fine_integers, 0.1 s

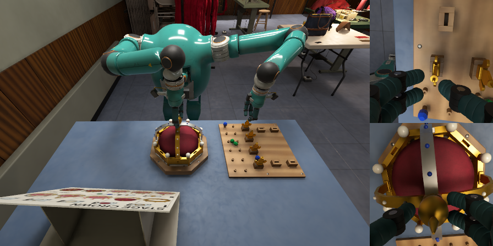R 533 68 992, 1 1 -100, -100 -6 -1, 34, tips 0 -26 146, 12 25 147, -12 25 147. L 381 379 903, -11 -1 -99, 99 10 -11, 15, tips 0 16 145, 12 -16 146, -12 -16 146. Base. Camera 988 157 1421, -71 -10 -70, -12 99 -2
53328,6810,99222,-22744,21435,-25,3416,0,-2619,14569,1151,2497,14663,-1151,2519,14671,38124,37852,90302,-20485,-22710,1250,1510,0,1636,14504,1151,-1569,14641,-1151,-1598,14639,0,0,0

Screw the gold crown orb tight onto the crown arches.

53300,6916,99268,-27125,15694,-11,3406,0,-2586,14564,1152,2508,14659,-1151,2485,14667,38128,37828,90322,-20488,-22711,1248,1577,0,1659,14510,1152,-1566,14634,-1151,-1661,14637,0,1,0
